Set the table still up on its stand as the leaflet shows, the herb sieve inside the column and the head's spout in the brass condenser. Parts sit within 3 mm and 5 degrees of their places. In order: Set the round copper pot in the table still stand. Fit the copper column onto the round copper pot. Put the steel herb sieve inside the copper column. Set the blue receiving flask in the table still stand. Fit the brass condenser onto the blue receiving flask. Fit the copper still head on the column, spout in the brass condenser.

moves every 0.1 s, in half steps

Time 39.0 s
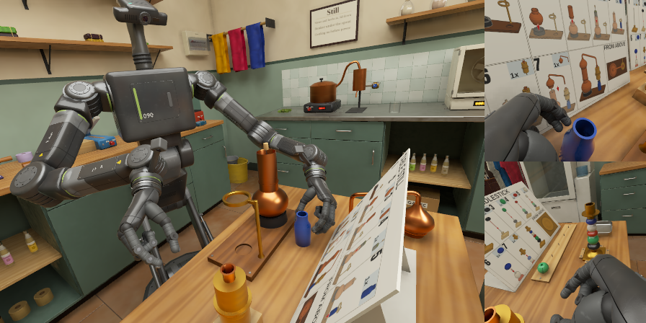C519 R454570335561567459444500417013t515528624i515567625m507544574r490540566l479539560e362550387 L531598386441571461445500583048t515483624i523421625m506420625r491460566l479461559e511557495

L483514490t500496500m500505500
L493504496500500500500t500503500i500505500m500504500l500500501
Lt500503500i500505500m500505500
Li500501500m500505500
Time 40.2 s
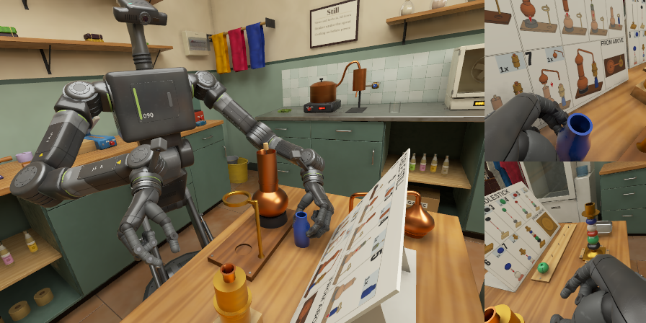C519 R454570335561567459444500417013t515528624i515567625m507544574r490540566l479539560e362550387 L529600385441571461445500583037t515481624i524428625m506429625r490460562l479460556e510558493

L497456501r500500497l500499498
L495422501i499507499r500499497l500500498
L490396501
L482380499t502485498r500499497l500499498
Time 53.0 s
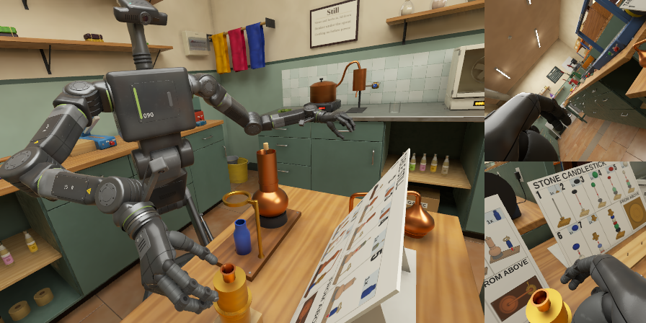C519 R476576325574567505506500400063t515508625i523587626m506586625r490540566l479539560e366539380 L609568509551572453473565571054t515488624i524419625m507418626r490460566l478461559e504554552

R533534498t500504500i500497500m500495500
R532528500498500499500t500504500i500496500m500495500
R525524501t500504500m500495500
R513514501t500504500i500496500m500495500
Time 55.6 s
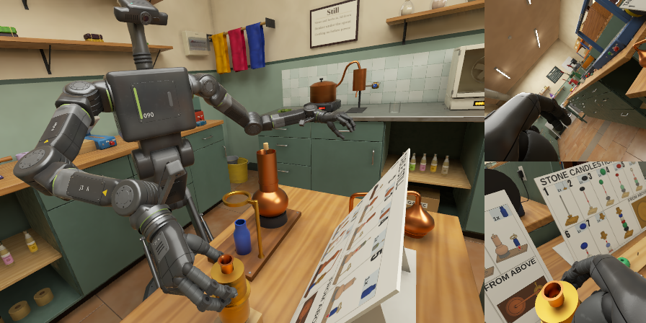C519 R482576325574567504506500400049t515512625i524576625m507576625r490541557l478541551e373538381 L609568509551572453473565571054t515488624i524419625m507418626r490460566l478461559e504554552

R500406521500494500500
R504398541500488500500
R506398566500486500500e479464481
R506404582500486500500e480466484
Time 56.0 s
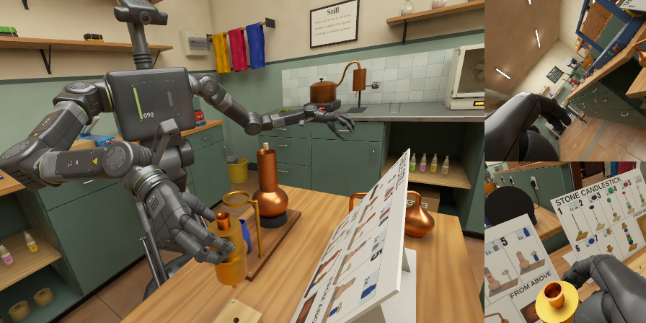C519 R483557332574567508511500401049t514512625i524576625m506576625r490543556l478542551e369532377 L609568509551572453473565571054t515488624i524419625m507418626r490460566l478461559e504554552

R503410590500486500500
R502410592500486500500
R501416593500486500500
R502424600502486501500
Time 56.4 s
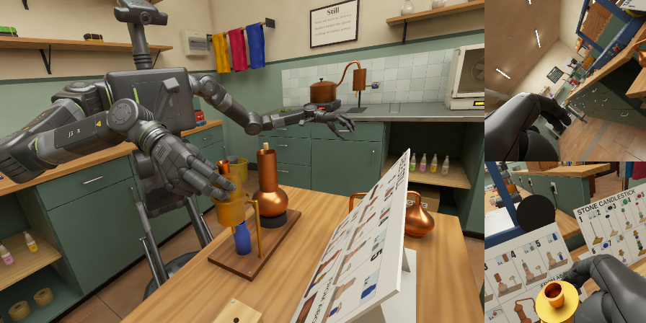C519 R484541350572568514520499402049t514512625i524576625m506576625r490543556l478542551e367527375 L609568509551572453473565571054t515488624i524419625m507418626r490460566l478461559e504554552

R502436608502486501500e504478493
R503452610500486500500e512484495
R503480603500488500500e513498501
R502504584500490500500e513512505
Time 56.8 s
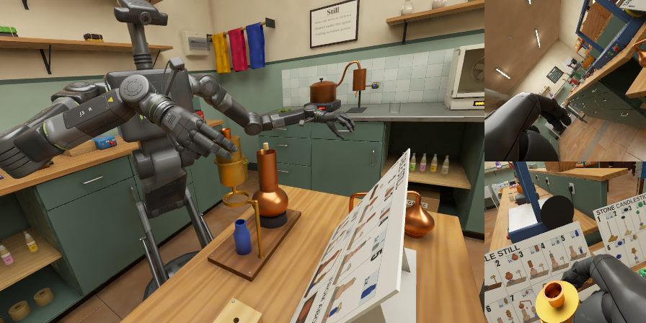C519 R485532371571568520528499404049t514512625i524576625m506576625r490543556l478542551e368524374 L609568509551572453473565571054t515488624i524419625m507418626r490460566l478461559e504554552

R500532551503492499500e505522507
R499550522e495530509
R496556502e492530509
R497546498e495524509
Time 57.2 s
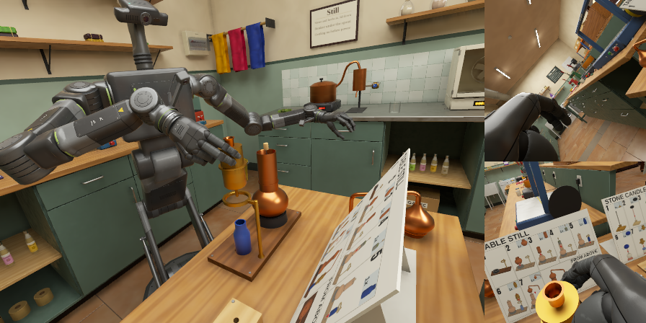C519 R485540378570567524532500405049t514512625i524576625m506576625r490543556l478542551e368529376 L609568509551572453473565571054t515488624i524419625m507418626r490460566l478461559e504554552

R498528499
Rt504525496
R497498501
hold
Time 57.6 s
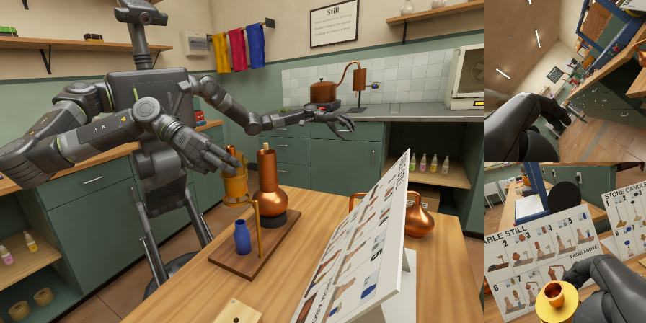C519 R485544378570567524532500405049t515512625i524576625m506576625r490543556l478542551e367531377 L609568509551572453473565571054t515488624i524419625m507418626r490460566l478461559e504554552

hold
R497498498499500502500
R498502499
R498506499498500503500
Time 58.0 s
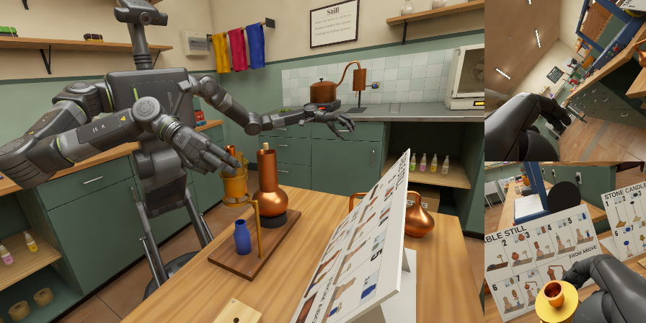C519 R485545377569568523532500405049t516512625i524576625m506576625r490543556l478542551e368531377 L609568509551572453473565571054t515488624i524419625m507418626r490460566l478461559e504554552

R498510499
R498510499
R497510501
R497508501
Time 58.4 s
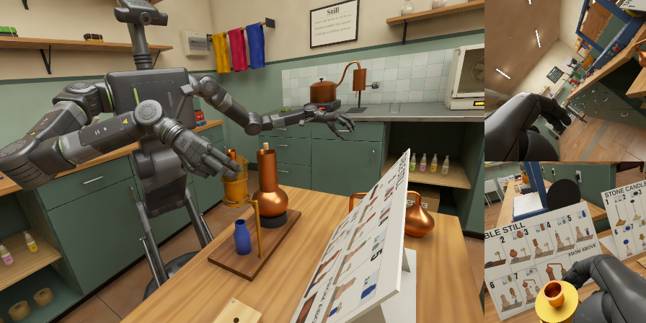C519 R485547377569569523532500405049t516512625i524576625m506576625r490543556l478542551e368532377 L609568509551572453473565571054t515488624i524419625m507418626r490460566l478461559e504554552

R497508501
R498510499t501525496i498487498
R497510501
R497510501
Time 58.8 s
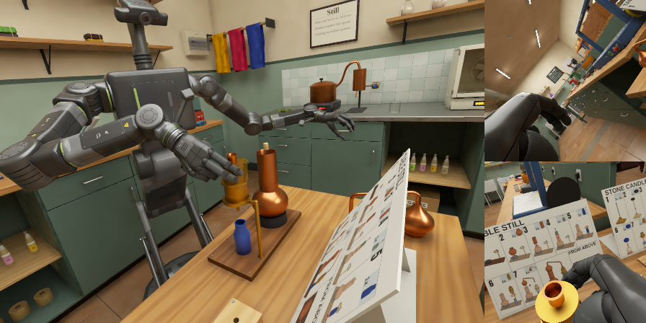C519 R485549377569569523532500405049t515512625i523576626m506576625r490543556l478542551e367533378 L609568509551572453473565571054t515488624i524419625m507418626r490460566l478461559e504554552

R496510500
R497510498
R497510498
R498510499
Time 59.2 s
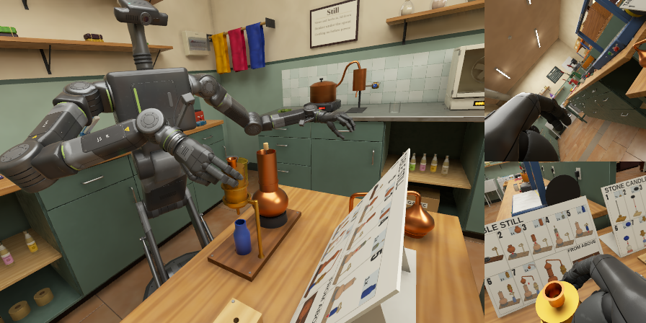C519 R485552377569569523532500405049t515512625i523576626m506576625r490543556l478542551e367535378 L609568509551572453473565571054t515488624i524419625m507418626r490460566l478461559e504554552

R497510501
R497510501
R498510499
R498510499
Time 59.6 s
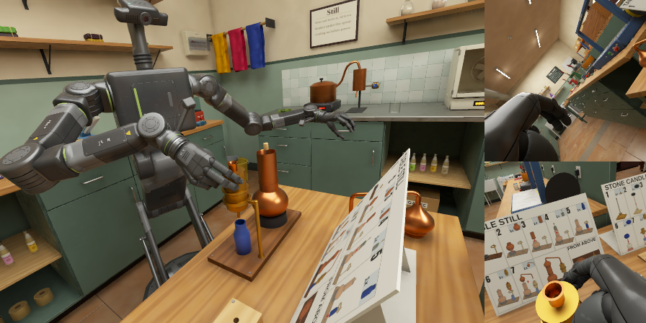C519 R485555377569569523532500405049t515512625i523576626m506576625r490543556l478542551e367536379 L609568509551572453473565571054t515488624i524419625m507418626r490460566l478461559e504554552

R498510499
R497508501
R497508501
R497508501e500498500
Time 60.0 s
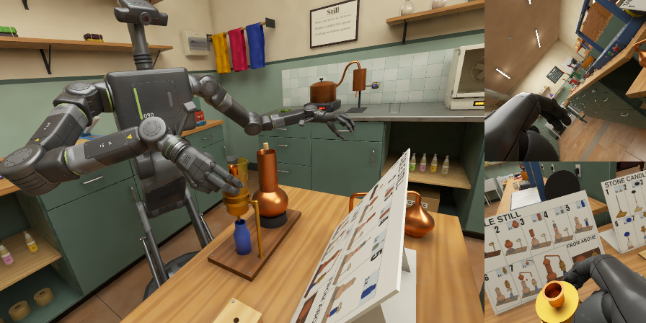C519 R485557377569569523532500405049t515512625i523576626m506576625r490543556l478542551e367537379 L609568509551572453473565571054t515488624i524419625m507418626r490460566l478461559e504554552

R497510498
R497510498
R497512498
R497508501
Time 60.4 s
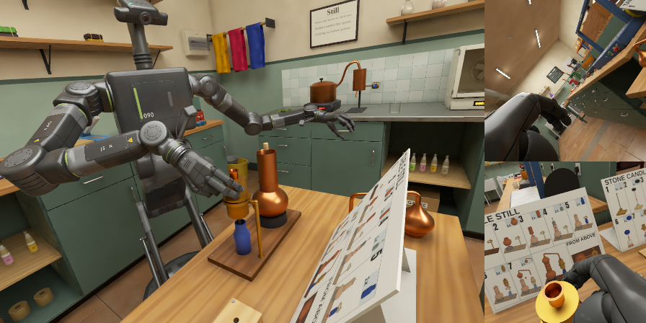C519 R485560377569569523532500405049t515512625i523576626m506576625r490543556l478542551e366538380 L609568509551572453473565571054t515488624i524419625m507418626r490460566l478461559e504554552

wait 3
R498500499t501513499i500494499m500494499
Rt500501500i500499500m500499500
R498498499t500499500i500501500m500501500
Rt500499500i500502500m500502500
Rt500499500i500502500m500502500
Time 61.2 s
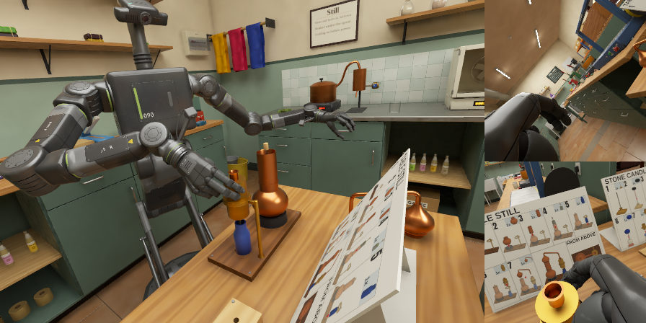C519 R485560378569569523532500405054t515509625i523578626m506578625r490543556l478542551e366538380 L609568509551572453473565571054t515488624i524419625m507418626r490460566l478461559e504554552

Rt500498500i500503500m500503500
Rt500493500i500509500m500508500r500500503l500499503
R495496497t500495500m500508500r500499504
R479480492t500499500r500498507l501498506
R462462485l500499504
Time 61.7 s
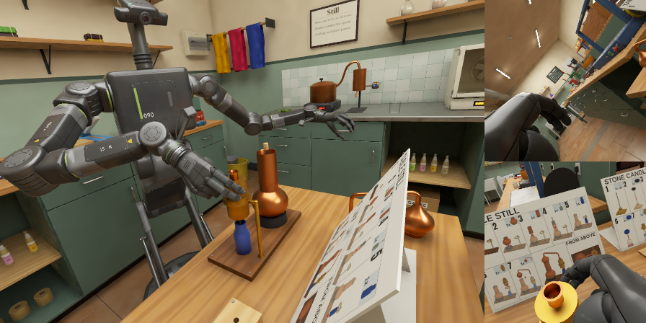C519 R484559377569569523532500405067t515504625i523587626m506586625r490542560l478540554e365538380 L609568509551572453473565571054t515488624i524419625m507418626r490460566l478461559e504554552

R450444483500498500500r500500503l500500503
R450432483r500500502l500500502
R469414489r500500502e482450480
R492402498e508444479
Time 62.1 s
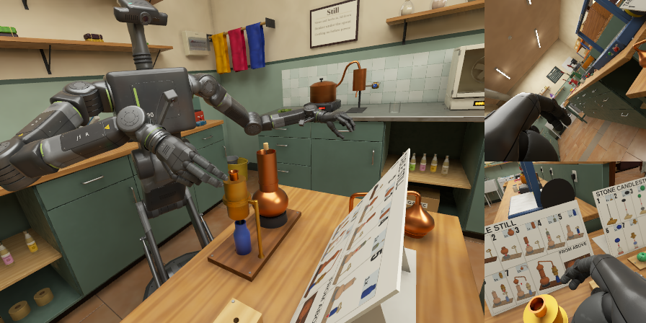C519 R476547374569569523532500405066t515506625i523587626m506587625r490541564l478540558e358531376 L609568509551572453473565571054t515488624i524419625m507418626r490460566l478461559e504554552

R510398503l501500501e527444481
R511408504r500499501e530452485
R508422502
R503446499l500499501
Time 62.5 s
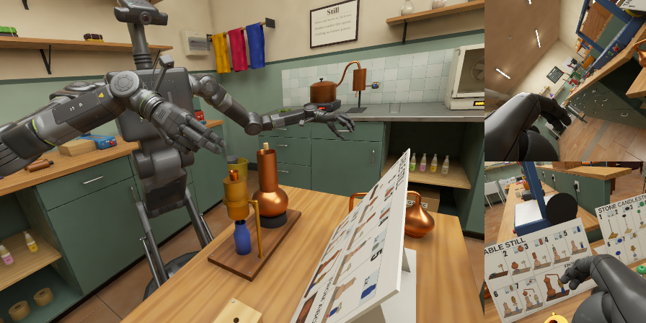C519 R478529375568569523532500405066t515506625i523587626m506587625r490540566l479540559e362521373 L609568509551572453473565571054t515488624i524419625m507418626r490460566l478461559e504554552

R498472499
R498490499
R498498499
hold
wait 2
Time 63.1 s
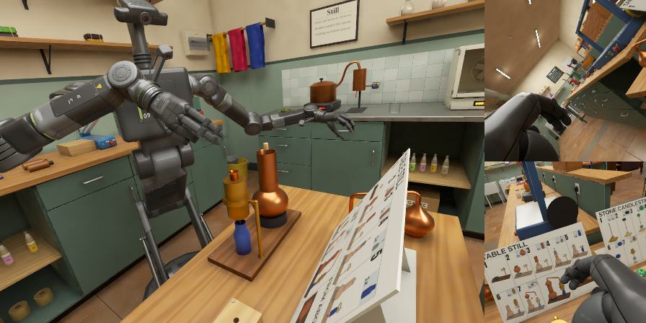C519 R478525375568569523532500405066t515506625i523587626m506587625r490540566l479539560e363519373 L609568509551572453473565571054t515488624i524419625m507418626r490460566l478461559e504554552

hold
B497503495
B492508487
B487514477
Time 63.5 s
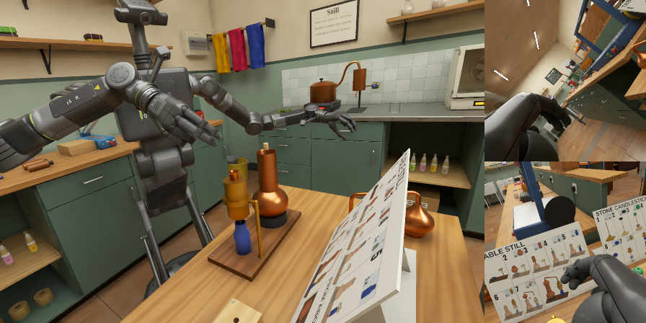C519 R476526375569569522530500405066t515506625i523587626m506587625r490540566l479539560e362520375 L610568506550572452475565572054t515488624i524419625m507418626r490460566l478461559e505554552

B482519469
B477525461
B473530453
B469535445
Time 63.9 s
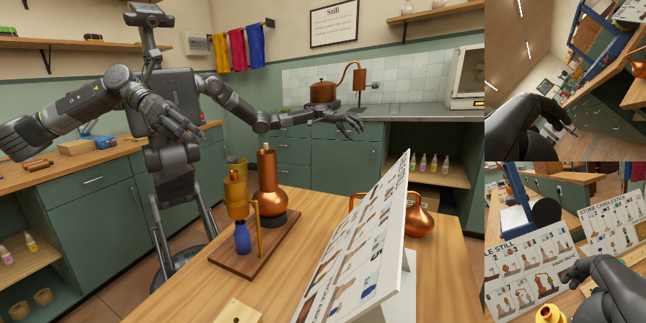C519 R466525382571569513518500402066t515506625i523587626m506587625r490540566l479539560e354519393 L615568496544572446484565574054t515488624i524419625m507418626r490460566l478461559e515554554

B466538438
B463542433
B459547426
B457550423
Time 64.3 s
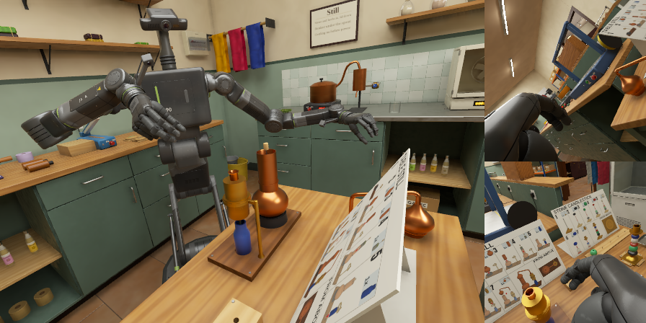C519 R451525395572569499499500400066t515506625i523587626m506587625r490540566l479539560e344520427 L620568478532572439499565576054t515488624i524419625m507418626r490460566l478461559e533554553

B456552419
B455554416
B454554415
B452556413
